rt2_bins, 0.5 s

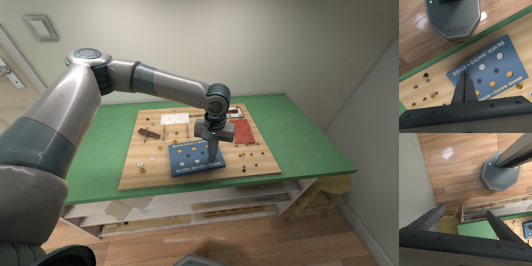R 347 -493 319, 0 0 -100, 0 100 0, 128. L 514 50 43, 0 0 -100, 0 100 0, 3. Base. Head 12 44. Camera 134 16 542, 70 16 -70, 22 -98 0

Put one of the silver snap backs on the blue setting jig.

0 128 128 128 128 128 128 0 128 128 129 128 128 128 215 128 128 128 128 128
